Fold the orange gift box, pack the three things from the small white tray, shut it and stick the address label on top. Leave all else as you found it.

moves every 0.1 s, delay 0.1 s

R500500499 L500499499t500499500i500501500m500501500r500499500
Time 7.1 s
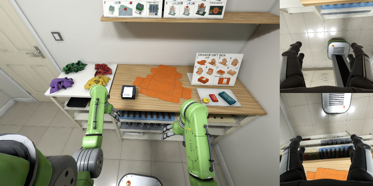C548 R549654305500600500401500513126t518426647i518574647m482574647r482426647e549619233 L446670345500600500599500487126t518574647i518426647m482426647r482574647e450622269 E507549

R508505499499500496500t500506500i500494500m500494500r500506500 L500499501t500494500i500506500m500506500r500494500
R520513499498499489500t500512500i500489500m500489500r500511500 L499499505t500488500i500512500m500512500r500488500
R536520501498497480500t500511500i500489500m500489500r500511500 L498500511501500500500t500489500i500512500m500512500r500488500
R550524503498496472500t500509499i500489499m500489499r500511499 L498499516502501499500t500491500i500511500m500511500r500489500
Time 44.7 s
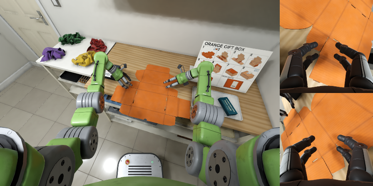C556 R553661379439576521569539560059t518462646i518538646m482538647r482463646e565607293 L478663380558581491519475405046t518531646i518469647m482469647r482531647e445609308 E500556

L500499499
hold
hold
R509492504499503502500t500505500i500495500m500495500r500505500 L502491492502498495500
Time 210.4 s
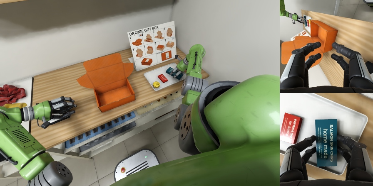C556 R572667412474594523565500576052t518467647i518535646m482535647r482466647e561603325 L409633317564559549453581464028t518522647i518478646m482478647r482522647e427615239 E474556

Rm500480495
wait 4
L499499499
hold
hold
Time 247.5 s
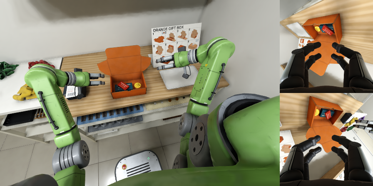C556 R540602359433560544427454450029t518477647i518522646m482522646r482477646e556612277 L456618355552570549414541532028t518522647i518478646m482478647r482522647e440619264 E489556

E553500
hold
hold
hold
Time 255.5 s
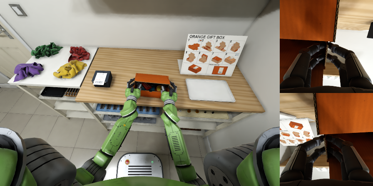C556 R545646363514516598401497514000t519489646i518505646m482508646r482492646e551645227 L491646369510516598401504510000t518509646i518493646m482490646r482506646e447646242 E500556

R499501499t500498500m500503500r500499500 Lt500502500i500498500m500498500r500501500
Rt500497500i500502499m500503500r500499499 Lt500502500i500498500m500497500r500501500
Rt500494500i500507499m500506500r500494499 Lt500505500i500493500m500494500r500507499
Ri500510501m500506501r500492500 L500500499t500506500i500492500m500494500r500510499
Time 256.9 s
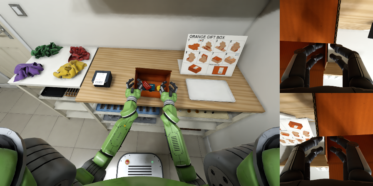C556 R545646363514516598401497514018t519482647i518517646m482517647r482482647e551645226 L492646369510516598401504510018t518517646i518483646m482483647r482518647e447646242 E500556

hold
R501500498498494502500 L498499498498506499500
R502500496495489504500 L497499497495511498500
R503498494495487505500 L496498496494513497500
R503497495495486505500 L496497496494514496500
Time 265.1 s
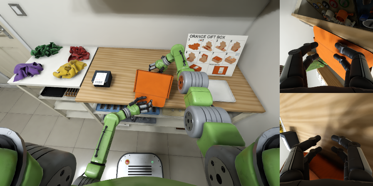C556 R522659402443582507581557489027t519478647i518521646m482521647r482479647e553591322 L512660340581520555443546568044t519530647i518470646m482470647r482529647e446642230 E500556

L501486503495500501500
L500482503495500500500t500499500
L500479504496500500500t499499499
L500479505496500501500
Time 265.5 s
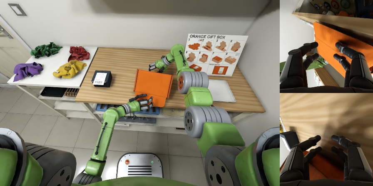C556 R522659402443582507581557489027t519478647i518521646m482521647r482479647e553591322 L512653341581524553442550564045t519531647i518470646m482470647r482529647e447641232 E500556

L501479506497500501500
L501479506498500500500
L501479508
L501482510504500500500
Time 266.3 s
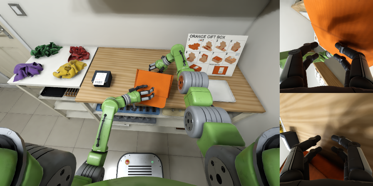C556 R522659402443582507581557489027t519478647i518521646m482521647r482479647e553591321 L513640348581522554442548566044t518530646i518470646m482470647r482529647e448641240 E500556

hold
hold
hold
Re499521495 L500500500e500507503
R500499497 Le501508504
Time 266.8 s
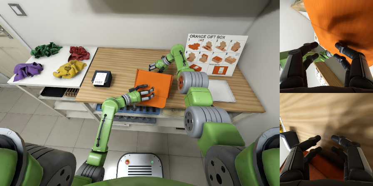C556 R522659402443582507581557489027t519478647i518521646m482521647r482479647e553591322 L513640348581522555442548566044t518530646i518470646m482470647r482529647e448642240 E500556

L501499500
R499499497
hold
hold
L498502495499501500500
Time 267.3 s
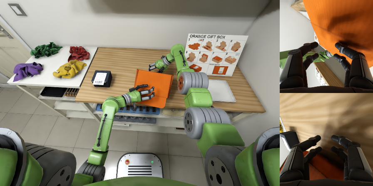C556 R521659401443582507581557489027t519478647i518521646m482521647r482479647e553591321 L514640349581522554442548566044t518530646i518470646m482470647r482529647e448643240 E500556

L496505490497503500500
L494506486495504501500
L494506485495504501500
L494506484495505501500
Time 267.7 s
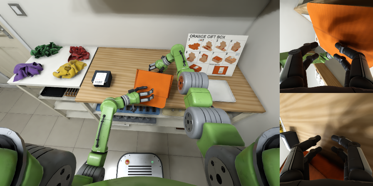C556 R521659401443582507581557489027t519478647i518521646m482521647r482479647e553591321 L512642344583526550444550566044t518530646i518470646m482470647r482529647e448642238 E500556

Rr500501500 L495507485495505501500
L496508487495504501500
L497509490496503501500
R502499501500502500500 L498505497495502501500
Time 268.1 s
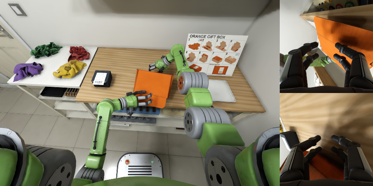C556 R521659401443582507581557489027t519478647i518521646m482521647r482479647e553591321 L510645339585530543448555566044t518530646i518470646m482470647r482529647e448642236 E500556

R505499505500504500500 L500499504492501501500
R508499508501506500500e503504501 L502494508491501502500
R508499509501507500500r500499500e503505499 L503493509491501503500
R508500508500507501500e503502500 L503494510492500503500
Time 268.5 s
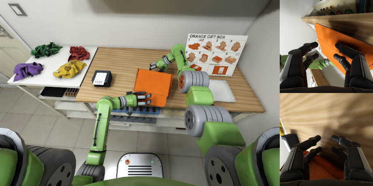C556 R524659405444582512580558483027t519478647i518521646m482521647r482479647e554592322 L510645341585537537447561559043t518529646i518470646m482470647r482529647e449641243 E500556

R508498508501507502500 L503497510493500502500
R508499508501507502500 L502498510494500501500t501501501
R507499509501507503500 L502497510494500501500
R507499509501507503500 L503498510494500502500
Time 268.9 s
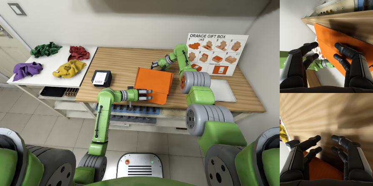C556 R527658409443580517577560477027t519478647i518521646m482521647r482479647e556590323 L511643345584542534446565554043t518529646i518470646m482470647r482529647e450640252 E500556

R507499508501507503500 L503499510494500502500
R508499508501507502500 L503499510494500502500
R508498508502507502500 L503499510494500501500t500502500
R506498505502506502500 L503500510494500501500
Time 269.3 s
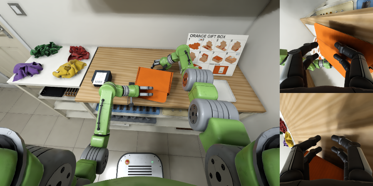C556 R531658414442577525571564469027t519478647i518521646m482521647r482479647e558589324 L513643350583548529444568547043t519529647i518470646m482470647r482529647e451638259 E500556

R502499501 L502500511494500502500
L502500511493500502500t499502501
L502499511492500502500t499503501
L502498510492500502500
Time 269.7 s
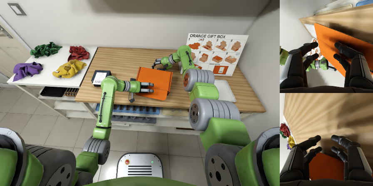C556 R532658415441576527569565468027t519478647i518521646m482521647r482479647e558590324 L514643354582552524443571541043t518529647i518470646m482470647r482529647e452635268 E500556

L502497510491500502500
L502497510490500503500
L502496510490500503500
L502494506492500502500t501503500
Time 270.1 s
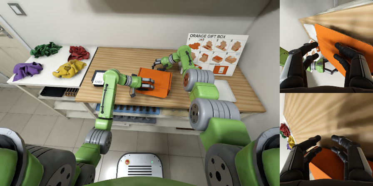C556 R532659415442576527569565468027t519478647i518521646m482521647r482479647e558590323 L515643359580558517440574531043t518530647i518470646m482470647r482529647e454630277 E500556

L500490500496500501500
L499487496498500501500t501501500
L498486494498500501500t500498500
L498482493500500500500
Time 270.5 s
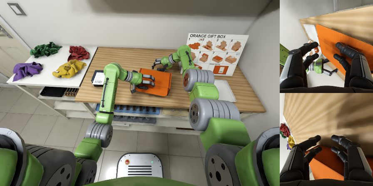C556 R532659415441576527569565468027t519478647i518521646m482521647r482479647e558590323 L515639359579560513439575526046t519532647i518470646m482470647r482529647e454628279 E500556

L498476490503500499500
L497473488505500499500
L496474486507500498500
L495481483511500497500
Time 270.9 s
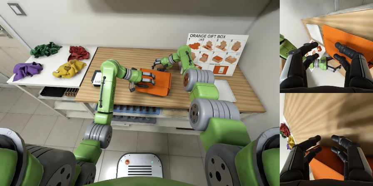C556 R532659415441576527569565468027t519478647i518521646m482521647r482479647e558590323 L514629355579559516439574529044t519530647i518470646m482470647r482529647e454627276 E500556

L495490478515500496500
L496496482513500497500
L497499490
L499500498
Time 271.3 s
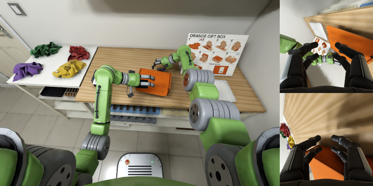C556 R532658415441576527569565468027t519478647i518521646m482521647r482479647e558590324 L512625349581552526442570541044t519530647i518470646m482470647r482529647e452632266 E500556

L500500500500501499500
hold
hold
hold
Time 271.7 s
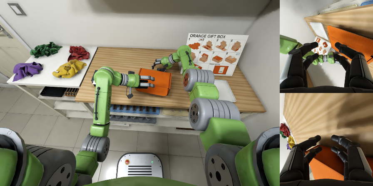C556 R531659415441576527569565468027t519478647i518521646m482521647r482479647e558590323 L512625349582551525443571542044t519530647i518470646m482470647r482529647e452632266 E500556

hold
hold
L499499499
hold
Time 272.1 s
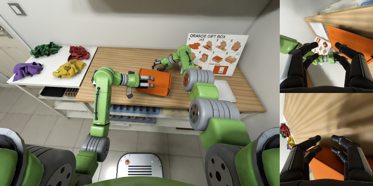C556 R532659415441576527569565468027t519478647i518521646m482521647r482479647e558590324 L512625349582551525443571542044t519530647i518470646m482470647r482529647e452632266 E500556

hold
hold
B503504495
B511514482
B521525468
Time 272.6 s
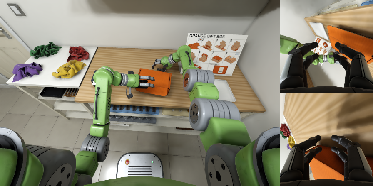C556 R531658416441576528569565468027t519478647i518521646m482521647r482479647e557590325 L511625349582551525443570542044t519530647i518470646m482470647r482529647e450632268 E500556

B526530462
B524527467
B514516481
L504498495
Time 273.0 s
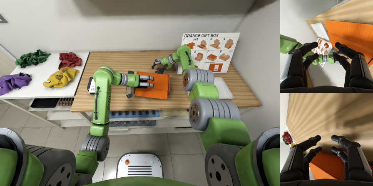C556 R533659414442577527570564467027t519478647i518521646m482521647r482479647e561590321 L513625348583551525444571541044t519530647i518470646m482470647r482529647e455631264 E500556

hold
hold
R501497493500500500500
hold
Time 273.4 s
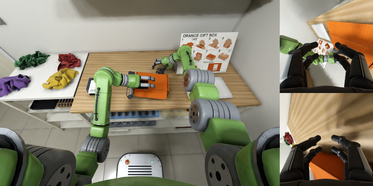C555 R531658416441576527569565468027t519478647i518521646m482521647r482479647e557590325 L511624349582551526443570542044t519530647i518470646m482470647r482529647e450632268 E500556

hold
hold
hold
hold
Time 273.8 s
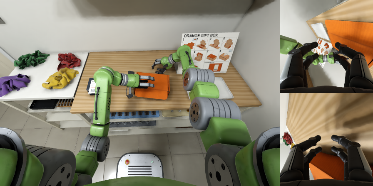C556 R532659414442577527570564467027t519478647i518521646m482521647r482479647e559589323 L512625348582551525443571542044t519530647i518470646m482470647r482529647e453632265 E500556

hold
R492497488499493498500e496502499 L492507491505498499500
R483497482499486495500e491504499 L483517485510496498500
R479497478499483494500e488503499 L479521481512495497500
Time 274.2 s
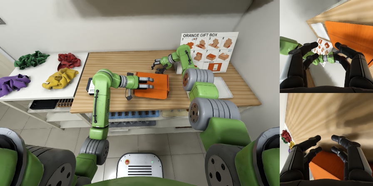C556 R528658411442579521574562474027t519478647i518521646m482521647r482479647e556590323 L509628346582548531443568545044t519530647i518470646m482470647r482529647e450635259 E500556

R481496478499484495500 L479519480512495498500
R487497480499490497500e492510496 L481520480513495498500
R495498484e496520491 L484521482513495498500
R499500489 L491524488514497498500
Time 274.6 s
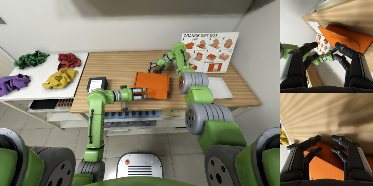C556 R524658405444582511580557485027t519478647i518521646m482521647r482479647e554596321 L501636339581538545441561553044t519530647i518470646m482470647r482529647e449640238 E500556

L497527493516499498500
L499529497517500498500
L499527498516499498500
L500516504511499499500
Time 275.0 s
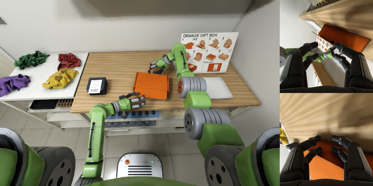C556 R523658404443582511580558485027t519478647i518521646m482521647r482479647e553597320 L500648337581525553442549565044t519530647i518470646m482470647r482529647e449642227 E500556

L501503511
L502498516
L502496516
L501486510498500500500
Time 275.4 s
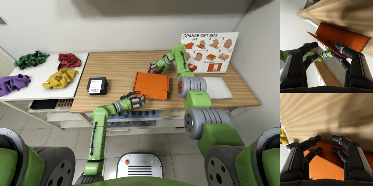C556 R523658404443582511580558485027t519478647i518521646m482521647r482479647e553597320 L501648343581522554442547567044t519530647i518470646m482470647r482529647e449643233 E500556

R500499498 L500475504496500500500
L500469502494500501500
L501469503493500501500
L501470506493500501500
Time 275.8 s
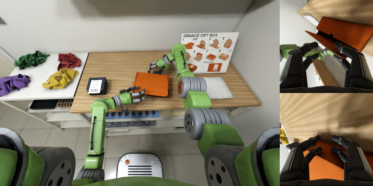C556 R523658404443582511580558485027t519478647i518521646m482521647r482479647e553597320 L501637345581527552442552563044t519530647i518470646m482470647r482529647e449642238 E500556

L501471508493500501500
L502471509493500501500
L502471510493500501500
L502472512493500501500
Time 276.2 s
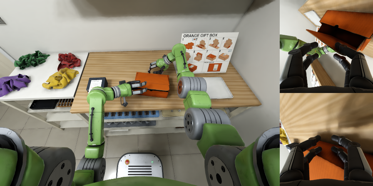C556 R523658404443582511580558485027t519478647i518521646m482521647r482479647e553597320 L502625349580534549441557557044t519530647i518470646m482470647r482529647e449639249 E500556

L502472514493500501500
L502474515493500501500
L502475516493500501500
L502476517493500501500
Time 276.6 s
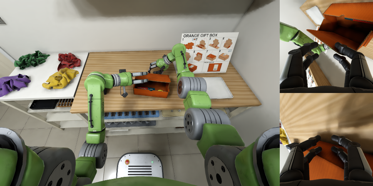C556 R523658404443582511580558485027t519478647i518521646m482521647r482479647e553597320 L503613357580540545440563550044t519530647i518470646m482470647r482529647e450634264 E500556

L502477517494500501500t500500499
L501486510
L500494503499500500500
L499498498500500500500
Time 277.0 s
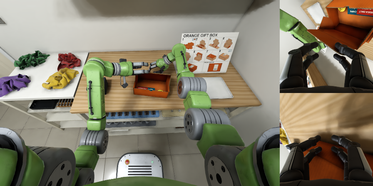C556 R523658403443582511580558485027t519478647i518521646m482521647r482479647e553597319 L503609361579543543440564547044t519530646i518470646m482470647r482529647e450629272 E500556

L499499498
Lt500499500
hold
L500500500
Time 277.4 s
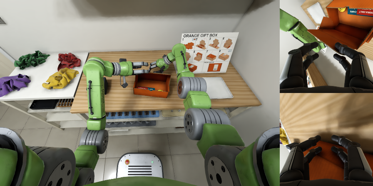C556 R523658404443582511580558485027t519478647i518521646m482521647r482479647e553597320 L503609361579543543440564547043t519530646i518470646m482470647r482529647e450629273 E500556

R499499499 L500500501
hold
Lt500501501
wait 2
R508496504 L498497492
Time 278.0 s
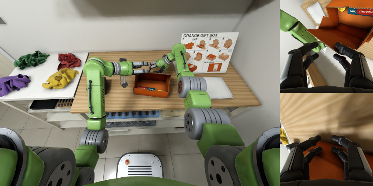C556 R523658404443582511580558485027t519478647i518521646m482521647r482479647e553597320 L503609361579543543440564547044t519530647i518470646m482470647r482529647e450629273 E500556

R519493509501500500500t500498500i500503500m500503500r500497500 L496494485
R536489505507495501500t500492500i500509500m500508500r500492500 L495492481
R550489496514489502500t500487500i500514500m500514500r500487500 L492495482500502501500t500502500i500497500m500498500r500503500
R557489491518486502500t500483500i500517500m500517500r500483500 L477506489503509504500t500508500i500492500m500492500r500509500
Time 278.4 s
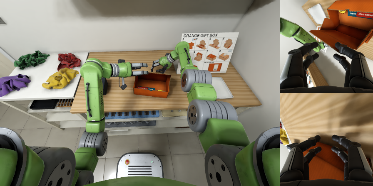C556 R534655406442580513580559493036t519474647i518526647m482525647r482474647e561593321 L501607355579543543440564547044t519530647i518470646m482470647r482529647e450629269 E500556

R557488489519485501500t500486500i500514500m500515500r500486500 L461519497506517508500t500512500i500488500m500488500r500513500
R550491487520483501500 L452526503508521509500
R542496484521481501500 L452528507510522509500
R533500479524479501500r500498500 L466532516513522511500
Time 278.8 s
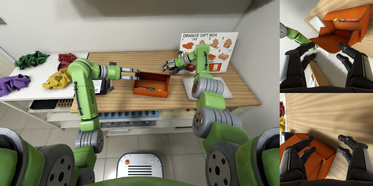C556 R556651403436574522577558529067t519458647i518541647m482542647r482459647e573599315 L485615355583548528447553566066t519541647i518459646m482459647r482541647e443627275 E500556

R526503474526478500500 L482535525517522512500
R524505470528477500500 L491537529519522512500
R522505469528477499500e512527477 L493538530519522511500e498496520
R513506465528478499500 L494538530520522510500
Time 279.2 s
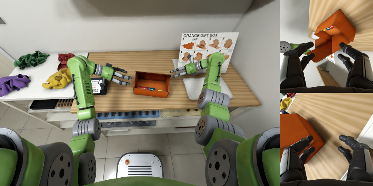C556 R568652392429565527561537570068t519457647i518542647m482542647r482458647e579611304 L478630365582556514467527590068t519542647i518458646m482458647r482542647e440624287 E500556

R501508460527477499500 L495537529520521508500
R493508457528477498500 L499536527522520505500
R487509459528478497500 L503537524524518502500
R480513472529480497500 L506537522525517500500
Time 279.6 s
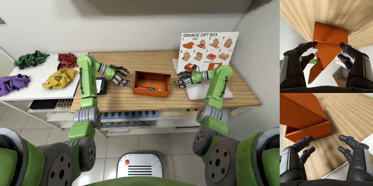C556 R568655376423557529535500594068t519457647i518542647m482542647r482458647e576624290 L477646376580560506496496600068t519542647i518458646m482458647r482542647e439622298 E500556

R474516487528482497500 L508535521524516500500
R474513497518488498500 L509526513516510500500
R478507501 L509515504
R486502500 L510509498
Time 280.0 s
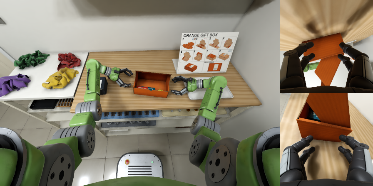C556 R559660371419551529514468594068t519457647i518542647m482542647r482458647e571630285 L481658384582557505515470594068t519542647i518458646m482458647r482542647e440621303 E500556

R492499498 L510507497
R495498499 L508504497
R496499500 L505501498
R496499500 L505500498
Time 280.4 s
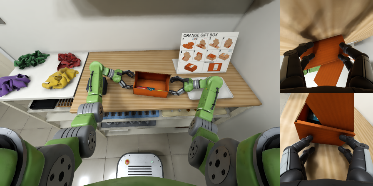C556 R556661372419551529514469594069t518457647i518542646m482542647r482458647e570631285 L484661383582557507514469594068t519542647i518458646m482459646r482543647e442623302 E500556

Rt500501500i500501500 L506500498r500499500
L506500498
Lm500499501
Ri500501501
hold
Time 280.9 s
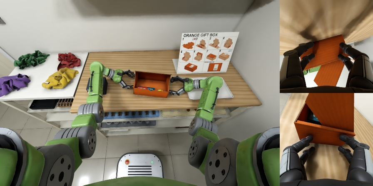C556 R556661371419551529514469594069t518457647i518542646m482542647r482458647e570631285 L484661383582557507514469594068t519542647i518458646m482458646r482543646e442623302 E500556

R495499500500500501500 L505499498m500498501r500498500
R496496498497500502500 L506495496497500500500r500498501
R496492496493499503500t501501500 L506491494492500500500
R496490494489499505500 L506488492487501499500m500499501
R495490493486499507500 L505486490484501498500
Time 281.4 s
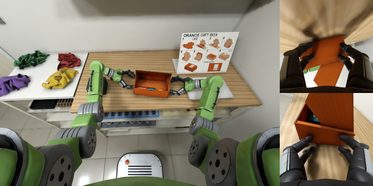C556 R556659370417549525514476596069t518457646i518542646m482542647r482458647e572629287 L484658382582558502514476596068t519542647i518458646m482457647r482542646e442620304 E500556

R494491492484499508500 L505486490483501499500r500500501
R494491492484499508500 L505487490483500499500m500500501
R494492492484500507500 L505489490483500498500
R494492492485500506500t502501501i500501501 L505491490484500498500
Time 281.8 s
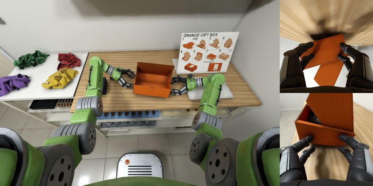C556 R556656367411544513514499599069t518458646i518542646m482542647r482458647e574624291 L484653378583555489514499599068t519542647i518458646m482457647r482542647e441614308 E500556

R493493492487500505500e501494507 L505493490486500498500
R493494493488500504500e501496506 L504494491487500498500
R493495494489500504500e500496506 L505495492488499498500
R493496494489500503500t501502500 L505496492490499498500m500499500e501495506
